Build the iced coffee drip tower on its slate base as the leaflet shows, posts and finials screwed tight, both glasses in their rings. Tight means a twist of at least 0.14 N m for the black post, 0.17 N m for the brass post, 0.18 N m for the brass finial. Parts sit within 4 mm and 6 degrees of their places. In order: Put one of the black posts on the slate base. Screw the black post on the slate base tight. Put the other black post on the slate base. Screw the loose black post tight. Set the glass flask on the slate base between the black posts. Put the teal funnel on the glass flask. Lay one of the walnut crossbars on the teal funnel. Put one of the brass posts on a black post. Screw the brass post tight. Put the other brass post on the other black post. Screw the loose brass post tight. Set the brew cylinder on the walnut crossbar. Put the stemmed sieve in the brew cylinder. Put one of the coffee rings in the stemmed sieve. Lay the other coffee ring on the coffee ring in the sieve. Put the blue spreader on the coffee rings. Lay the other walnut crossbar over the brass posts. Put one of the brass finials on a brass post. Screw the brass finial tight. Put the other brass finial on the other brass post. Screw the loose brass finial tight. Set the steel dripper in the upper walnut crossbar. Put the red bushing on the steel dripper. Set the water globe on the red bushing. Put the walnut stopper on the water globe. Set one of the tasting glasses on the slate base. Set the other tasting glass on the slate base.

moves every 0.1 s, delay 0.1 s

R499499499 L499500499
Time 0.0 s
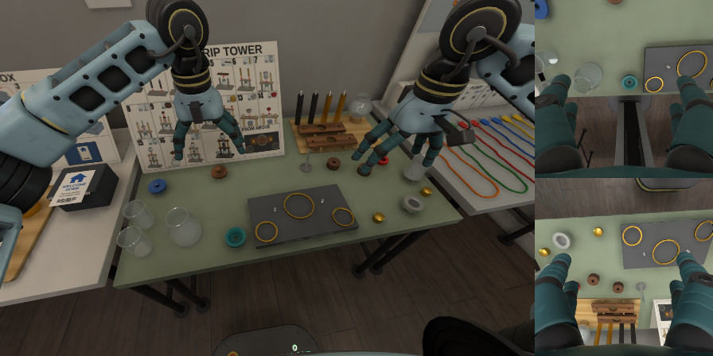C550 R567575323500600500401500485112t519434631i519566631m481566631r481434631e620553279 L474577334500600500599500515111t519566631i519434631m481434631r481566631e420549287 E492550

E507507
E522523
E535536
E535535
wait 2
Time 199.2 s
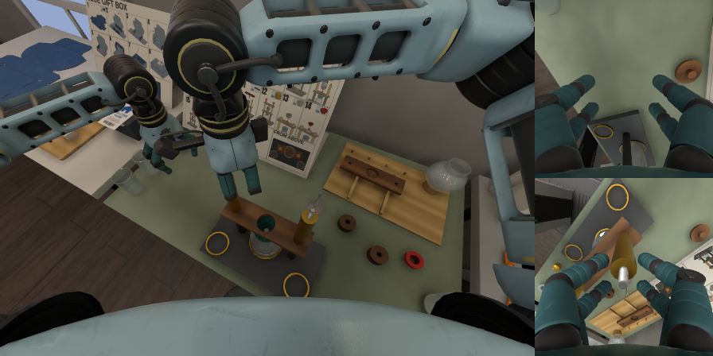C559 R492580296500600500462500592031t518476631i519523631m481524631r481477631e568527299 L445612332500600500571500571062t519539631i519461631m481461631r481539631e392556277 E500558

hold
hold
R501500499t500502500i500499500m500499500r500501500
Rt500506500i500495500m500495500r500504500
hold
Rt500506500i500495500m500495500r500504500
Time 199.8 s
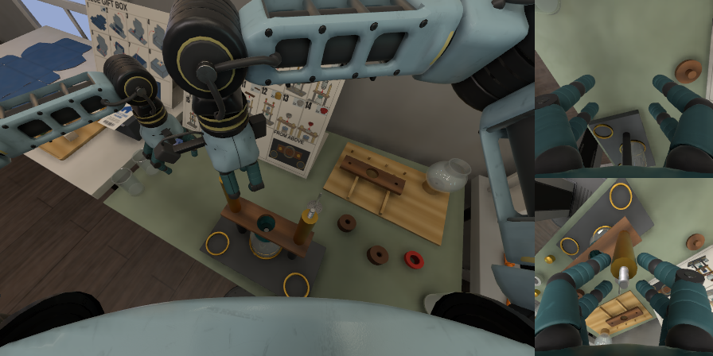C559 R492580296500600500458500591023t518481632i519520631m481521631r481479631e568527299 L445612332500600500571500571062t519539631i519461631m481461631r481539631e392556277 E500558

R501500498500502501500t500501499i500495500m500495500r500504500
R501500497500512501500i500500499m500495500r500504500
R502500495500526500500i500500499r500504500
R502499492500545500500t500508498i500489496m500492497r500508497
R502499489500562500500t500520492i500471487m500475487r500525487e500483493
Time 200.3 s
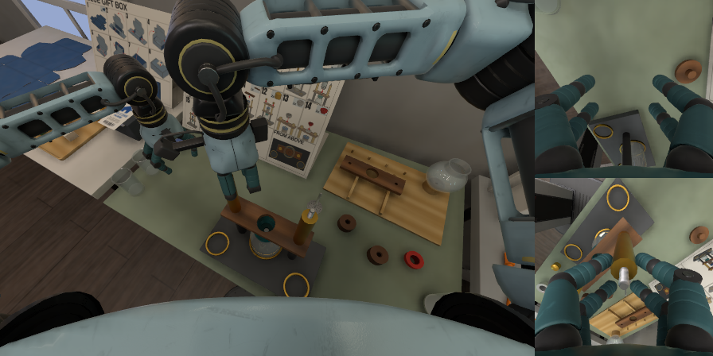C559 R492580295500600500480500598022t518482631i519520631m481514631r481485630e568526298 L445612332500600500571500571062t519539631i519461631m481461631r481539631e392556277 E500558

R500499487500572500500t501530484i500457473m500463473r500537474
R498499487500577500500t501532482i500455468m500466473r500534474
R495499488500578500500t501530483i500456470m500471478r500529479
R492499490500579500500t500529484i500457471m500472479r500528480e490478489
R491499492500579500500r500527480e488477488
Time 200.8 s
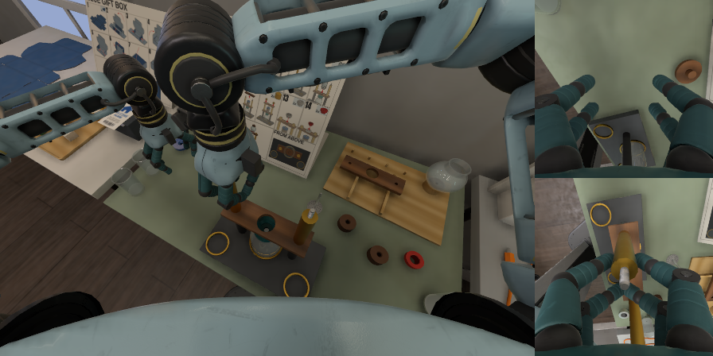C559 R491580290500600500574500567018t519484630i519518631m481504626r481495626e567518295 L445612332500600500571500571062t519539631i519461631m481461631r481539631e392556277 E500558

R489499494500579500500i500458472m500473480e486476486
R489499496500578500500t500528485r500527481
R489499499500578501500i500459473r500526481
R489499502500578501500
R490499504501579500500m500474481
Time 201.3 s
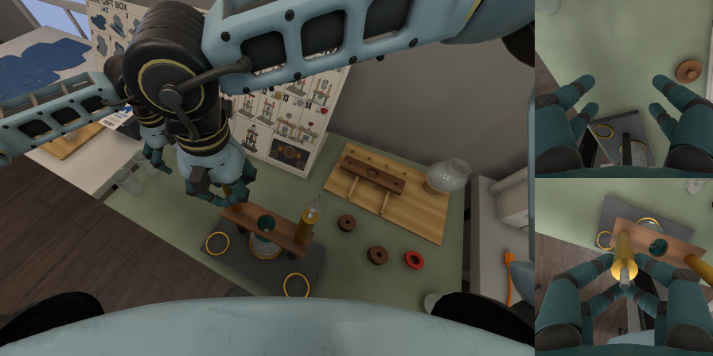C559 R486580289500600500594500466018t519484630i519518631m481504626r481495626e561509289 L445612332500600500571500571062t519539631i519461631m481461631r481539631e393556277 E500558

R491499507500579500500e484480482
R493499508500579500500
R495499510500579501500
R498499510501578500500
R501499511501578500500
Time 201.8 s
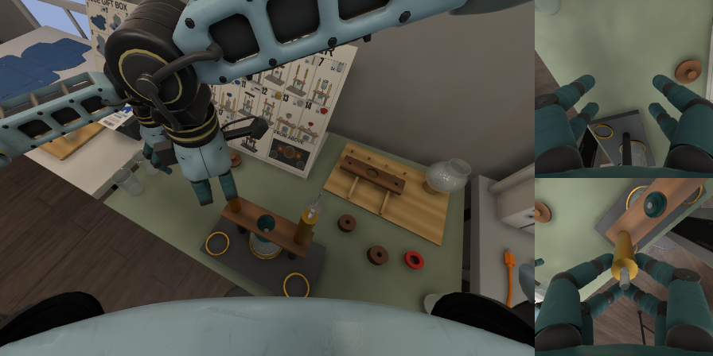C559 R483580293500600500512500401018t519484630i519518631m481505626r481495626e555502282 L445612332500600500571500571062t519539631i519461631m481461631r481539631e392556277 E500558

R503499510500578500500
R506499510500579500500
R508499509500579500500e488483474
R510499507500579500500
R511499504500576500500
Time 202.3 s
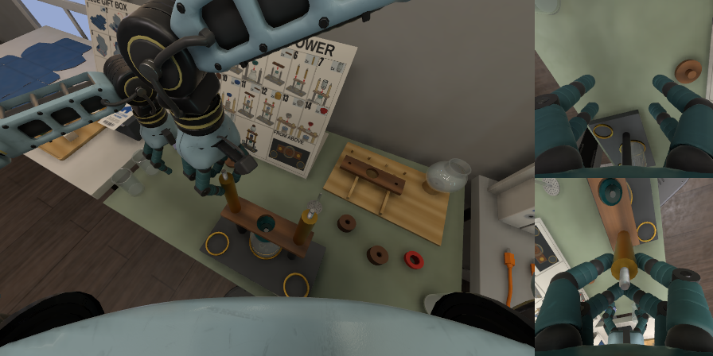C559 R485580298500600500418500443018t519484630i519517631m481505626r481495626e551495272 L445612332500600500571500571062t519539631i519461631m481461631r481539631e392556277 E500558

R510499502500566500500
R509499500500553500500
R506499499500533500500
R503499499500517500500
hold
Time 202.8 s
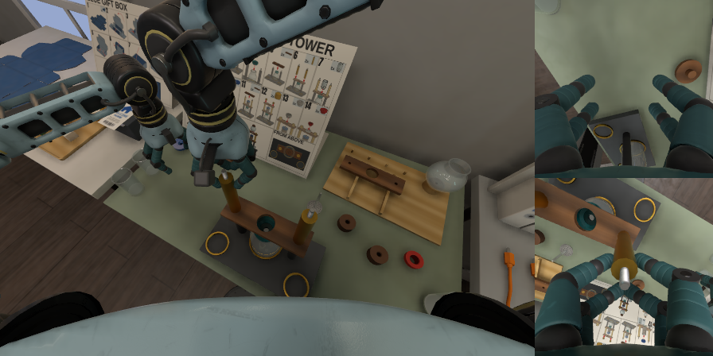C559 R488580299500600500400500507018t519484630i519517631m481505626r481495626e548491265 L445612332500600500571500571062t519539631i519461631m481461631r481539631e392556277 E500558

hold
hold
R500499499500498500500t500522490i501467482m500479487r500520487
R499499499500495500500t500508497i500488495m500493496r500507496
R498499499500485500500t500499500i500501500m500501500r500499500
R496499499500471500500t500497500i500503500m500503500r500497500
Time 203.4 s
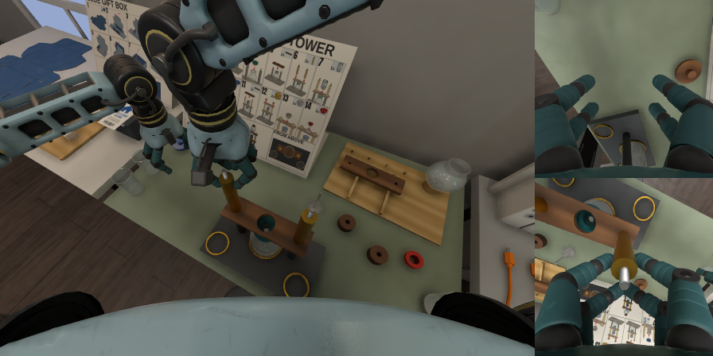C559 R488580299500600500400500507020t519482630i519518631m481505627r481494626e548491265 L445612333500600500571500571062t519539631i519461631m481461631r481539631e392556277 E500558

R493499497500453500500t500496500i500505500m500504500r500495500
R491499495500437500500t500495500i500506500m500511502r500489502
R491499493500427500500t500495500i500503500m500513503r500488503
R492500492501422500500t500498500m500512503r500489503
R494500490501421501500m500508502r500493502
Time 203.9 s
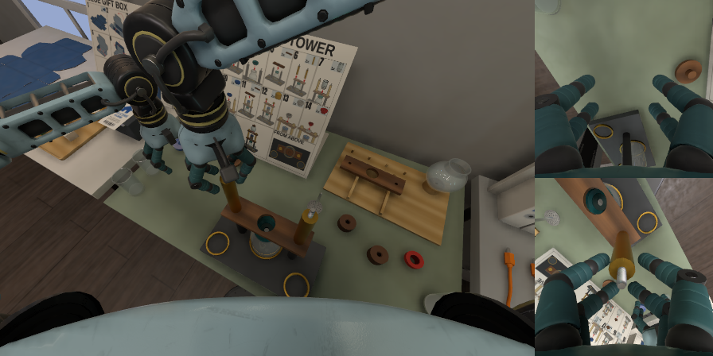C559 R485580297500600500421500438032t519476631i519524631m481517629r481483629e552496274 L445612332500600500571500571062t519539631i519461631m481461631r481539631e393556277 E500558

R496500488501421500500r500495502
R498499487500421500500m500503501
R500499486500421500500
R503500487500421500500e512518520
R506500488500421500500e513518518
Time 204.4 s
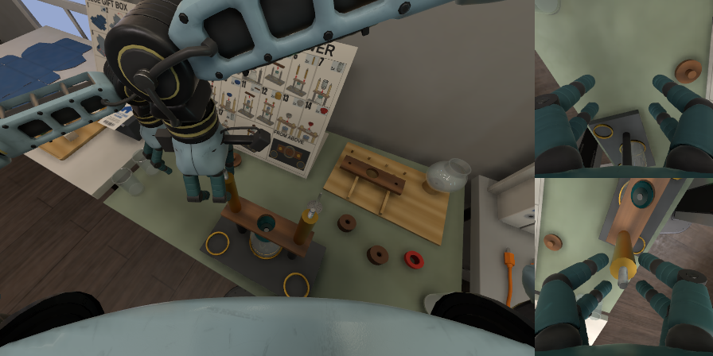C559 R483580293500600500520500402032t519476631i519524631m481523631r481477631e556503284 L445612332500600500571500571062t519539631i519461631m481461631r481539631e393556277 E500558

R509500489500421500500e514518518
R511500491500421500500e515520518
R512500493500421500500e516521518
R513500495500421500500e516522517
R513499498500421500500e516523516
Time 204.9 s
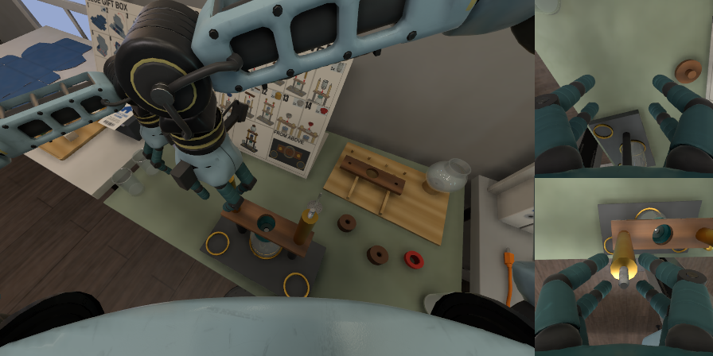C559 R486580290500600500596500473032t519476631i519524631m481523631r481477631e562511290 L445612332500600500571500571062t519539631i519461631m481461631r481539631e393556277 E500558

R513500501500420500500e515523515
R512500504500420500500e514524514
R511500506500420500500e512524513
R509500508500421500500e510523511
R507500509500423500500
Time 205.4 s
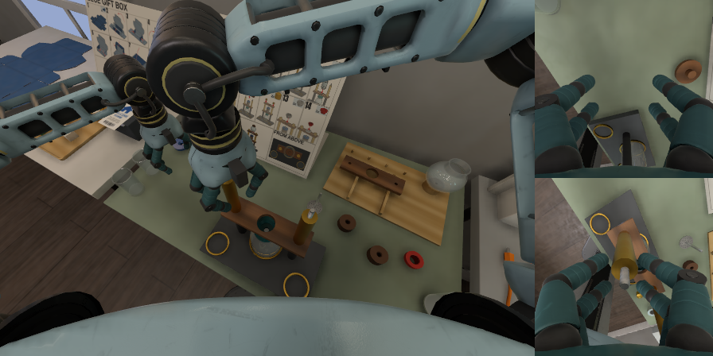C559 R490580290500600500575500567032t519476631i519524631m481523631r481477631e567518295 L445612332500600500571500571062t519539631i519461631m481461631r481539631e392556277 E500558

R505500509500433500500
R503500507500447500500
R502500504500467500500
R501500502501483500500
hold
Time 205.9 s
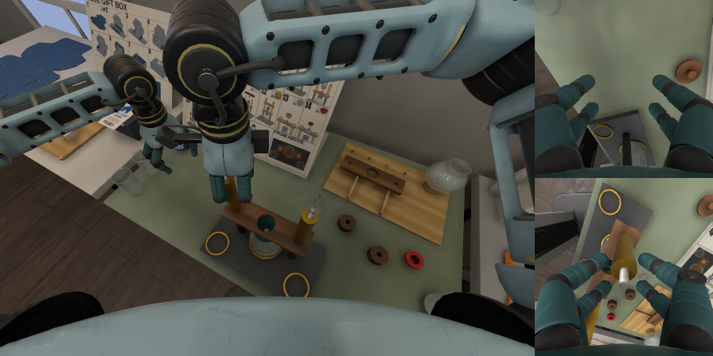C559 R492580294500600500495500600032t519476631i519524631m481523631r481477631e569525298 L445612332500600500571500571062t519539631i519461631m481461631r481539631e392556277 E500558

R501499499
hold
hold
R502499499t500510500i500490500m500496500r500505500
R502499499499500500500
Rt500504500i500496500m500496500
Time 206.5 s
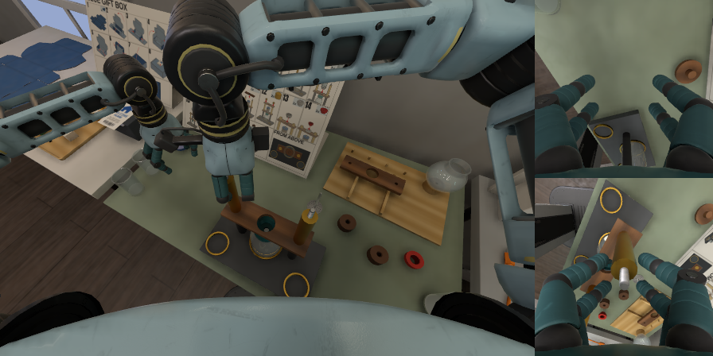C559 R492580294500600500492500600024t519480631i519520631m481522631r481479631e569525298 L445612332500600500571500571062t519539631i519461631m481461631r481539631e392556277 E500558

R502499499499502500500t500498500i500501500m500496500r500505500
R501499497500512500500m500496500r500505500
R501499495500526500500m500496500
R500499491500545500500t500506498i500490497m500493498r500507497e498485494
R498500489500561500500t500519492i500471487m500475488r500524487e497482493
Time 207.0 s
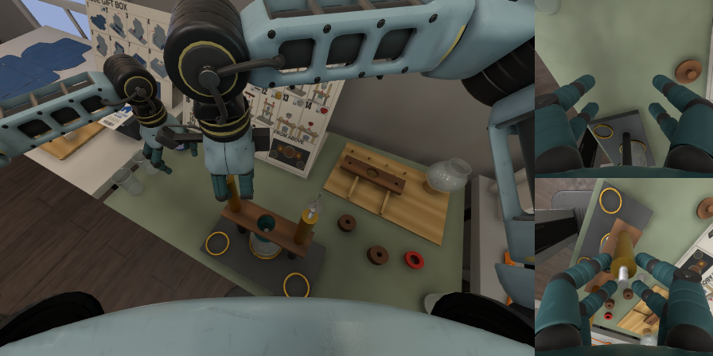C559 R492580294500600499508501600024t519480631i519520631m481516631r481485631e569524297 L445612332500600500571500571062t519539631i519461631m481461631r481539631e392556277 E500558

R496500488500572500500t500529485i500458473m500463474r500537474e494479491
R494499489500576500500t500531483i500456468m500465473r500535473e491479490
R492499490500578500500i500456467m500469475r500531476e489479489
R490499493500578500500m500469476e487479488
R489499495500578500500e485479487
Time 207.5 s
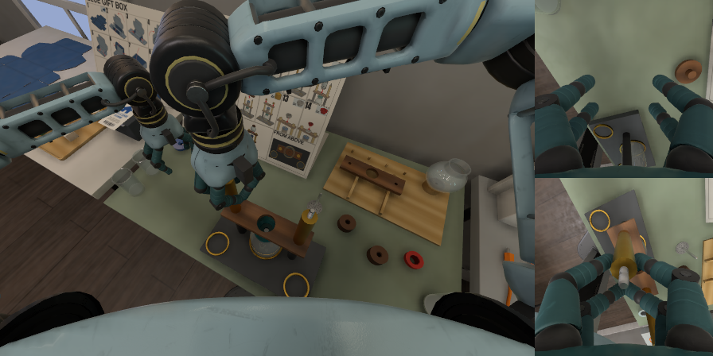C559 R490580290500600500588500548018t519483630i519517631m481505627r481496626e565515293 L445612332500600500571500571062t519539631i519461631m481461631r481539631e393556277 E500558

R489499498500578500500e484479486
R489499501500578500500e484479485
R490499503500578500500
R491499506500578500500
R492499507501576500500
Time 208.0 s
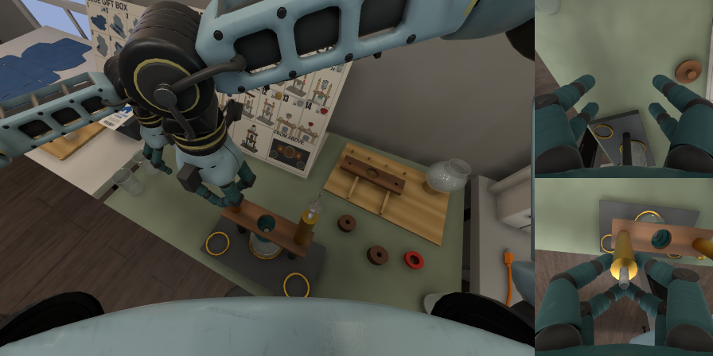C559 R485580290500600499584500445018t519483630i519517631m481506627r481496626e559507287 L445612332500600500571500571062t519539631i519461631m481461631r481539631e393556277 E500558

R495499507501566500500
R497499506501553500500
R499499504500533500500
R500499502500517500500
hold
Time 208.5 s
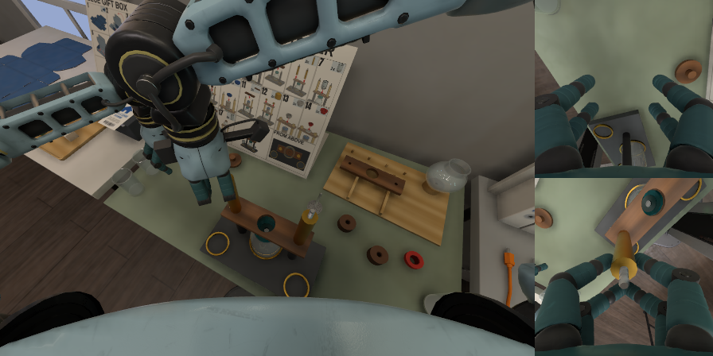C559 R483581293500600500521500402018t519483630i519517631m481506627r481496626e556503283 L445612332500600500571500571062t519539631i519461631m481461631r481539631e393556277 E500558

R501499499
hold
hold
R501499499500506500500
R501499501500513500500
R501499502500519500500
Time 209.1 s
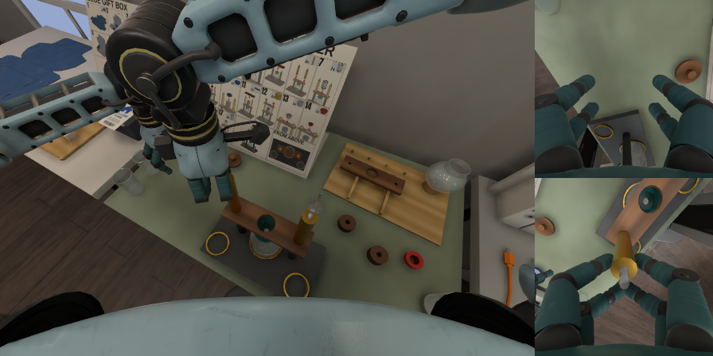C559 R483581293500600499516499401018t519483630i519517631m481506627r481496626e555502283 L445612332500600500571500571062t519539631i519461631m481461631r481539631e393556277 E500558

R501499502500521500500
R501499502500521500500e495494492
R501499502500521500500
R501498502500521500500
R502499502500521500500
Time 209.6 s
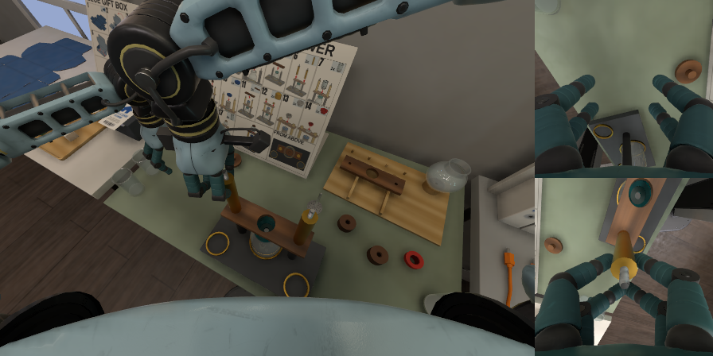C559 R483580294500600499487499401018t519483630i519517631m481506627r481496626e554500280 L445612332500600500571500571062t519539631i519461631m481461631r481539631e393556277 E500558

R502499502500521500500
R502499502501521500500
R502499502500521500500
R502498502500521500500
R502498502500521500500
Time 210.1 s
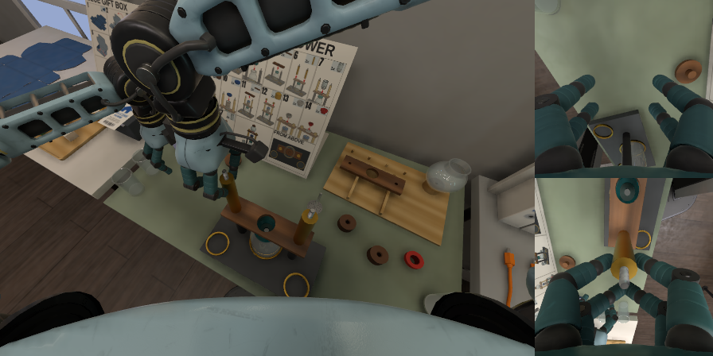C559 R483580296500600500459499409018t518483630i519517631m481506627r481496626e553498278 L445612332500600500571500571062t519539631i519461631m481461631r481539631e393556277 E500558

R503499502500521500500
R502499501500517500500
R501499499500499500500
R500499498
hold
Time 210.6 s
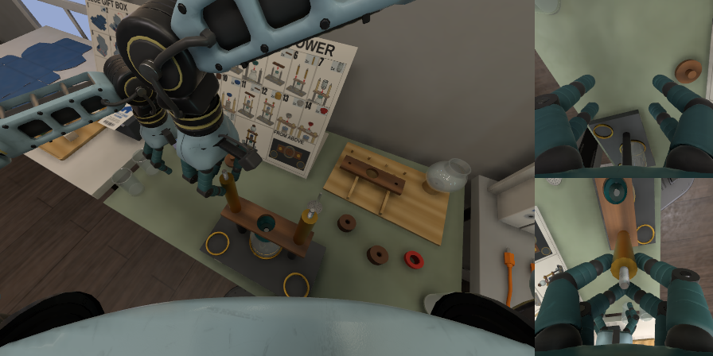C559 R484580297499600499444499417018t518483630i519517631m481506627r481496626e553497277 L445612332500600500571500571062t519539631i519461631m481461631r481539631e393556277 E500558

hold
hold
R502499500500506500500
R502499500500511500500
R502499500500511500500
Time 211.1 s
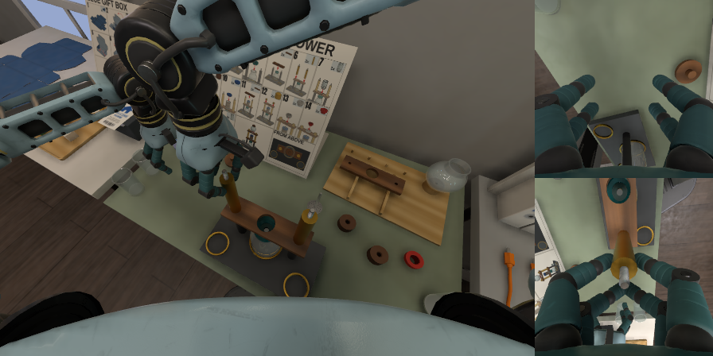C559 R484580297499600499445499416018t519483630i519517631m481506627r481496626e553497276 L445612332500600500571500571062t519539631i519461631m481461631r481539631e393556277 E500558

hold
hold
hold
hold
R501499499500504500500
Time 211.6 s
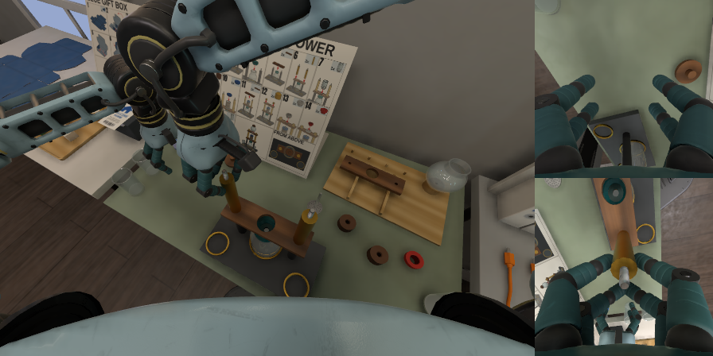C559 R484580297500600499439499421018t518483630i519517631m481506627r481496626e552497276 L445612332500600500571500571062t519539631i519461631m481461631r481539631e393556277 E500558

R501499500500506500500
R501499500500506500500
hold
R501499499
hold
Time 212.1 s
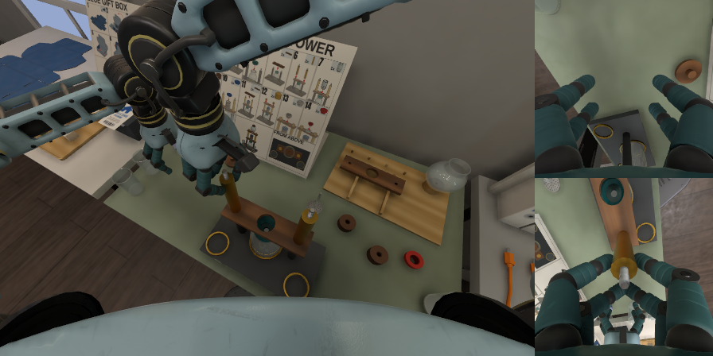C559 R484580297500600499435499424018t518483630i519517631m481506627r481496626e552497276 L445612332500600500571500571062t519539631i519461631m481461631r481539631e392556277 E500558

hold
R501499499500505500500
R502499500500508500500
hold
hold
Rt501529484i499455466
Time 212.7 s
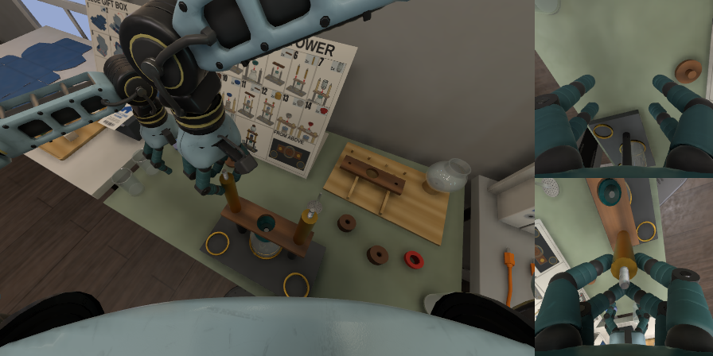C559 R484580297499600499431499428018t518483630i519517631m481506627r481496626e552496275 L445612332500600500571500571062t519539631i519461631m481461631r481539631e393556277 E500558

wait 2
Rt500516494i499474487m500483490r500517490
Rt499500500i500501500m500501500r500501500
Rt500498500i500502500m500502500r500498500
Rt500496500i500504500m500504500r500496500
Rt501490500i500508500m500513501r500486502
